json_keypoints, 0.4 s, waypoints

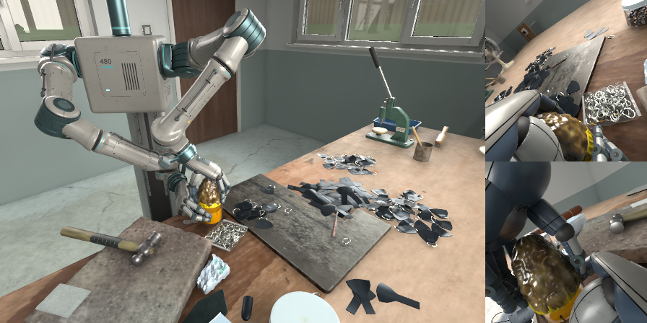R 400 288 35, 24 88 -41, 97 -25 1, 61, tips 16 10 123, 24 88 123, 6 83 124, -8 28 65, -17 31 57. L 403 288 77, 1 0 -100, -8 -100 0, 61, tips 19 -8 123, 21 -83 123, 3 -84 123, -13 -79 120, -27 -78 107. Camera 1090 354 527, -90 4 -44, 5 100 -1
{"right": {"points": [371.4, 182.4, 84.6, 360.3, 298.4, 34.9, 439.0, 278.0, 36.1], "thumb": [16.5, 9.6, 122.9], "index": [24.2, 88.4, 123.0], "middle": [6.5, 83.4, 123.6], "ring": [-7.7, 28.2, 64.6], "little": [-16.6, 30.6, 56.6]}, "left": {"points": [401.8, 288.5, 196.6, 399.9, 247.9, 76.6, 406.0, 328.5, 76.5], "thumb": [18.9, -7.7, 123.3], "index": [21.3, -82.9, 122.9], "middle": [2.8, -84.2, 122.9], "ring": [-12.9, -78.5, 119.7], "little": [-27.5, -78.4, 107.1]}}

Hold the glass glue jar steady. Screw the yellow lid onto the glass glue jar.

{"right": {"points": [371.0, 183.3, 85.2, 367.3, 297.3, 35.4, 431.4, 280.7, 36.6], "thumb": [17.9, 48.8, 110.8], "index": [22.3, 69.2, 124.0], "middle": [6.0, 63.3, 118.7], "ring": [-8.0, 28.3, 63.7], "little": [-16.5, 30.4, 58.3]}, "left": {"points": [401.8, 286.4, 190.9, 389.2, 258.0, 70.7, 416.5, 315.7, 71.1], "thumb": [11.5, -47.2, 111.8], "index": [20.7, -58.6, 119.8], "middle": [4.0, -67.6, 119.9], "ring": [-12.2, -72.7, 118.5], "little": [-27.5, -78.4, 107.2]}}
